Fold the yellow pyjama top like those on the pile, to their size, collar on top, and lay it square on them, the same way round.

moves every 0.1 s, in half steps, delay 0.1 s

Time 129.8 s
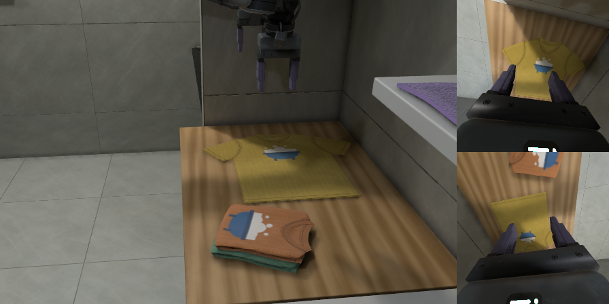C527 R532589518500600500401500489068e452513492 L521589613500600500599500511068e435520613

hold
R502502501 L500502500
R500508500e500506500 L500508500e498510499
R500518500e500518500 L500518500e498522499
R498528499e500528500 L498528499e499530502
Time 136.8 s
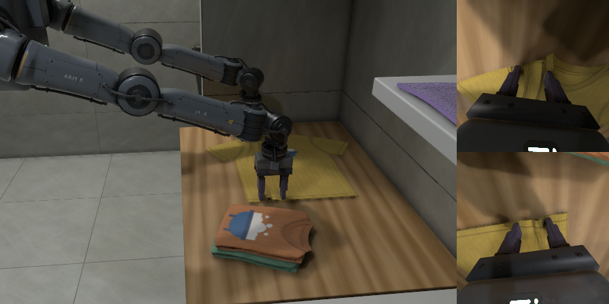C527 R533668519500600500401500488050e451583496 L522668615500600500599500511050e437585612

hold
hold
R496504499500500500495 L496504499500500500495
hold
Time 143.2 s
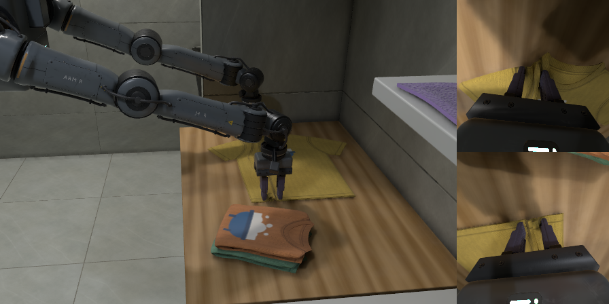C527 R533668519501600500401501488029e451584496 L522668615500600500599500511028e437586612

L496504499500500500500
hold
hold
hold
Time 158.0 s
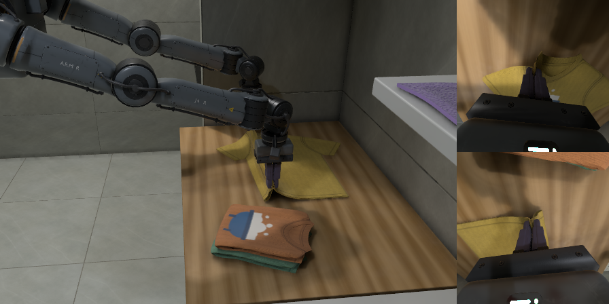C527 R533657519501600500401501488007e450577495 L522657614501600500599499511006e436579613

R500462500e500464500 L500462500e500462500
R502462501e500462500 L501462502e500462500
R500466500e500460500 L500466500e500462500
R500464500e500462500 L500464500e500462500
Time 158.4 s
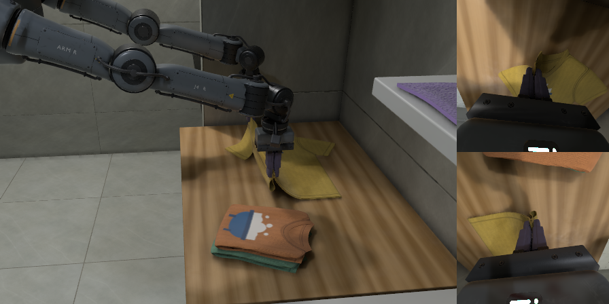C527 R533649519501600500401501488007e450569494 L522649614501600500599499511006e436570613

R500462500e498464499 L500462500e500464500
R500462500e500464500 L500462500e498464499
R500464500e500460500 L500464500e500462500
R500464500e500462500 L500464500e500462500
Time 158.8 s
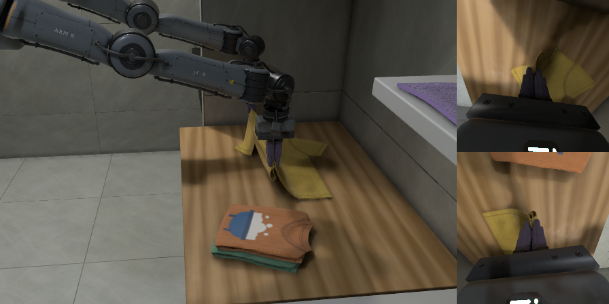C527 R533641519501600500401501488007e450560494 L522641614501600500599499511006e436562613

R500464500e500464500 L500464500e500462500
R500464500e500462500 L500464500e500462500
R500470500e501460502 L500470500e501460498
R500480500e503460505 L500480500e503462497
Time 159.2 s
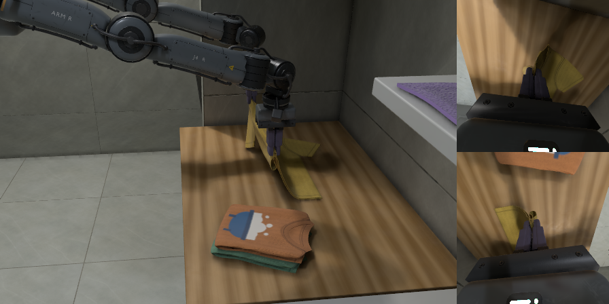C527 R533633519501600500401501488007e450552495 L522633614501600500599499511006e436554613

Re501478502 Le501480496
hold
hold
hold
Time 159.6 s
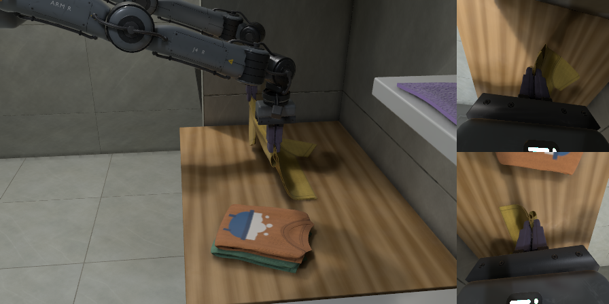C527 R532631519501600500401501488007e451547495 L522631614501600500599500511006e437549612

hold
hold
hold
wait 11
Le494510498
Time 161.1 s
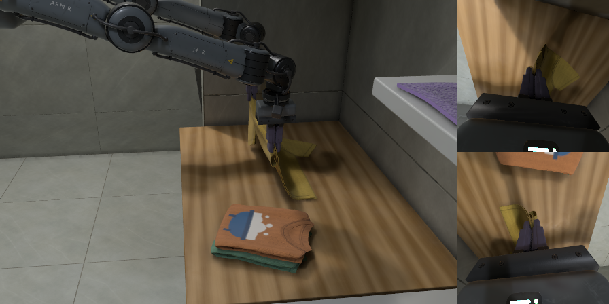C527 R532631519501600500401501488007e451547495 L522631614501600500599499511006e437549612

Le489524493
Le486528490
Le489524487
Le491518485
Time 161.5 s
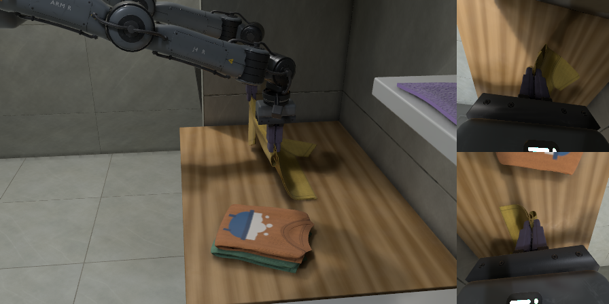C527 R532631519501600500401501488007e451546495 L522631614501600499599500511006e435553611

hold
Re494514498
hold
Re485524502
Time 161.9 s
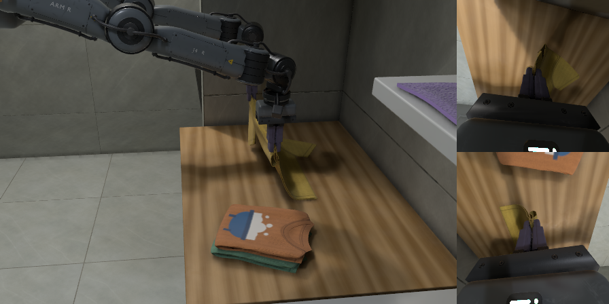C527 R532631519501600500401501488007e450547495 L522631614501600500599499511006e434555609

R500494500501500498500 L498496499501500498500
R494492500501502498500 L494492500
R488488497499502496500 L488490499501500496500
R486482496500500494500 L488482499502500494500
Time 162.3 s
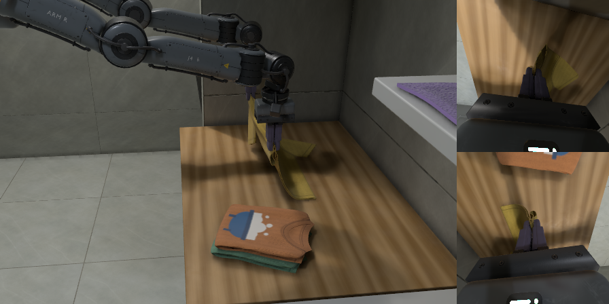C527 R532630519502600500401502489007e447555495 L521630614502600500599498511006e432558609

R480478497502500494500 L482478499500500494500
R478472496502500492500 L478472498500500492500
R474468497501500490500 L474468497501500490500
R470464496501500488500 L469464498501500488500
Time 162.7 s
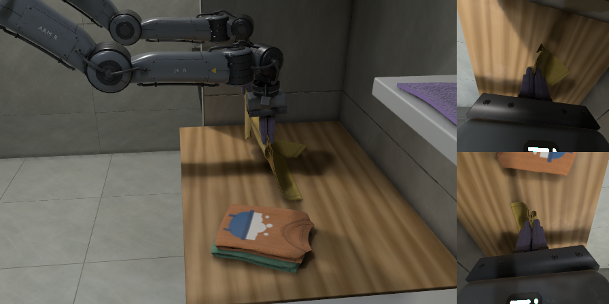C527 R527624518508600501401508489007e438568493 L517624614508600501599492511006e423570608

R470462496501500488500 L467462500501500488500
R468462496501500488500 L468462498501500488500
R468462496502500486500 L468462498501498488500
R466462495502500486500 L466462497502500486500
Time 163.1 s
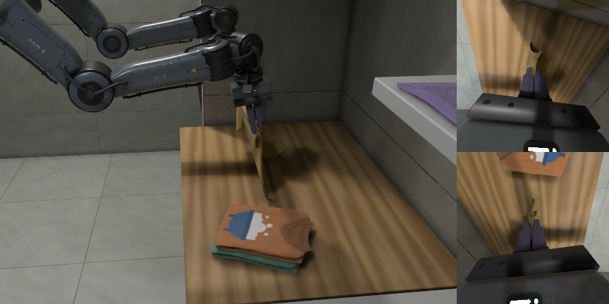C527 R519615517520598502403520489007e424580492 L508615613519598502598481511006e410582605

R465462493501500488500 L466464497502500486500
R467464493501500488500 L466464497502500486500
R466464495502500486500 L466464497502500486500e455526498
R464466497502500486500 L464464497502500486500
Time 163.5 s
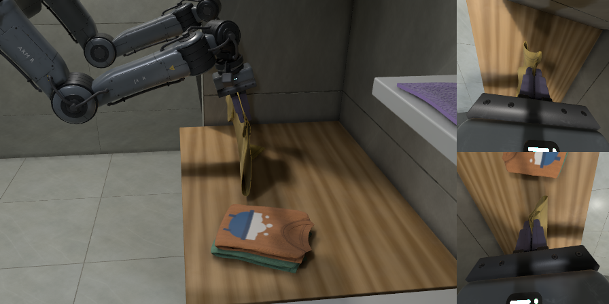C527 R512607516528596503405529489007e417585492 L501607613529596503595471511006e403586603

R464468497500500485500 L464466497502500486500
R464466495500500485500 L464468497502500486500
R464466495502500486500 L464468497502500486500
R462468496502500486500 L462468496502500486500
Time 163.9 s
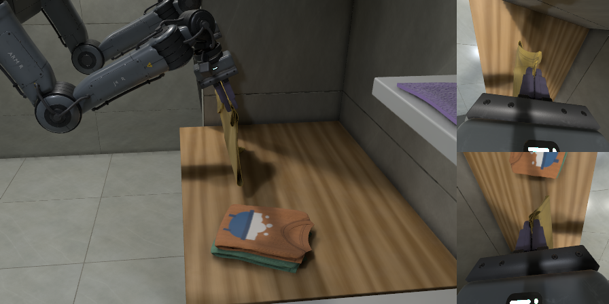C527 R504599515539592504409540489007e408590490 L493600612539592504591461510006e393591603

R462470496502500486500 L461468498502500484500
R462470496502500484500 L462468496502500484500
R462470496502500484500 L462470496502500484500
R462470496502500484500 L462470496502500484500
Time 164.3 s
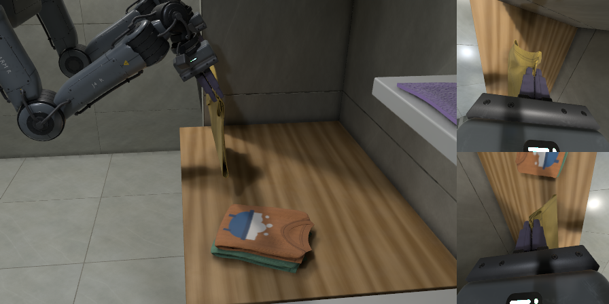C527 R494592514551586506415552490007e397595487 L483592611551586505585449510006e381596601

R462470496502500484500 L461472498502500484500
R462472494500500485500 L462474496502500484500
R466478495499500487500 L466476497502500486500
R470480496501500488500 L469480498501498488500
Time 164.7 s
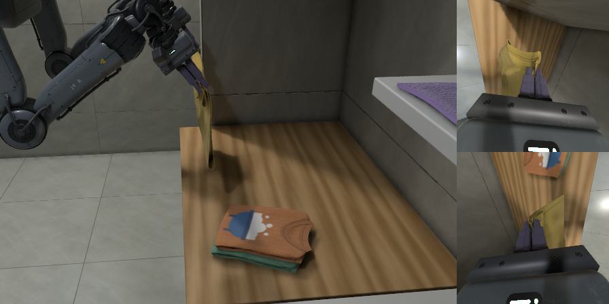C527 R487586513560580507421560491007e390597482 L476586610560580507579440509006e373597601

R476484496503500490500 L476484498501498490500
R480488497502500492500 L480486499500500492500
R486490498500500494500 L488490499500500494500
R492494498499500496500 L492494500501500496500
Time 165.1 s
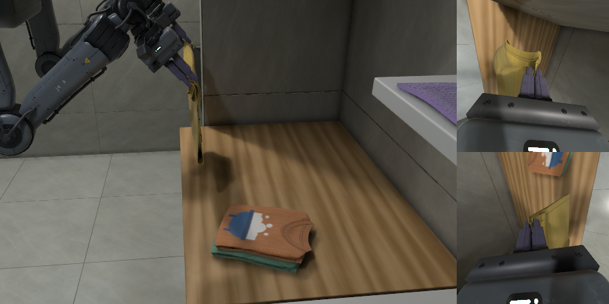C527 R481583512565575508425566491007e385597476 L470583609565575507575434509006e365598602

R496498499
L499498502501500498500
R500498500 L500500500
hold
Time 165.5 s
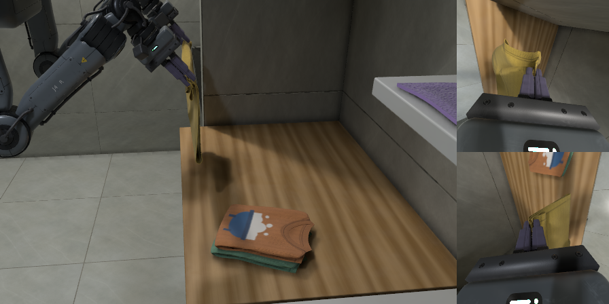C527 R481582512566574508426567491007e384597473 L470582609567574507574433509006e363598602

hold
hold
hold
R502500499 L502498501
